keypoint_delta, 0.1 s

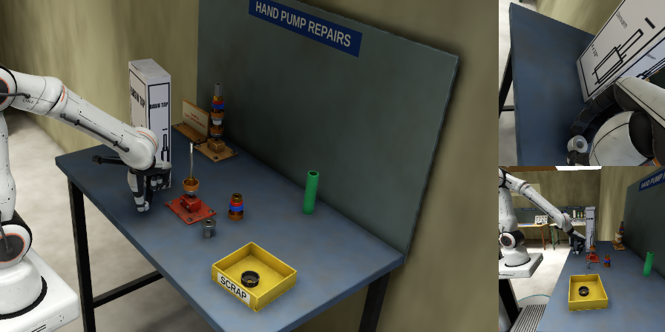R -248 941 1373, 0 100 0, 3 0 100, 20, tips 21 44 176, 34 84 178, 8 87 177, -15 60 80, -31 60 73. Camera 981, 3 50 86, 100 -7 0

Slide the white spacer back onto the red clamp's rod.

R509458503498500514500500484t502515496i498491497m500494497r500500500l501499501
